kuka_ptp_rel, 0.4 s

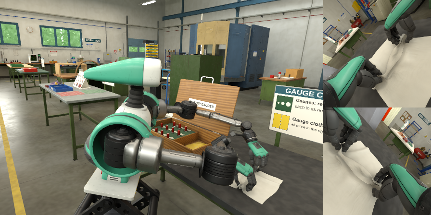R joints 92 7 -100 87 -136 91 -71, 538 50 15, 8 -2 -100, 91 -41 8, 22, tips 12 27 123, 21 64 125, 4 64 125, -13 65 122, -28 70 110. L joints 91 38 -94 59 127 -55 -64, 638 175 25, 3 -8 -100, -36 93 -9, 0, tips 15 -36 126, 23 -51 126, 4 -49 127, -13 -47 122, -28 -49 110. Torso joints 228. Base. Camera 193 -771 573, -4 97 -25, 100 5 3

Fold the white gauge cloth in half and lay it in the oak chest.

R: PTP_REL {A1 0.11, A2 0.06, A3 0.07, A4 0.30, A5 0.08, A6 0.22, A7 0.10}
R: GRIP(20.9)
R: SET_index({index_x 0.0, index_y -6.7, index_z 0.3})
R: SET_middle({middle_x 0.0, middle_y -6.3, middle_z 0.1})
R: SET_ring({ring_x 0.0, ring_y -6.4, ring_z 0.1})
R: SET_little({little_x -0.2, little_y -7.5, little_z 0.0})
L: PTP_REL {A1 0.02, A2 0.09, A3 -0.01, A4 0.15, A5 -0.03, A6 0.05, A7 0.05}
